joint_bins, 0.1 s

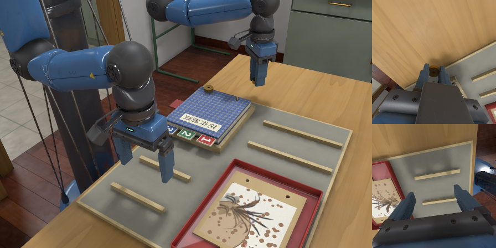R joints 5 -5 115 0 -109 -96, 399 -241 92, 1 0 -100, -100 -2 -1, 93. L joints 3 0 104 0 -104 44, 436 236 66, 1 0 -100, 74 -68 0, 25. Torso joints 743. Base. Camera 747 -600 558, -45 66 -60, 84 54 -4

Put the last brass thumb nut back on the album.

128 128 128 128 128 128 254 122 127 131 128 126 174 52 128 128 128 128
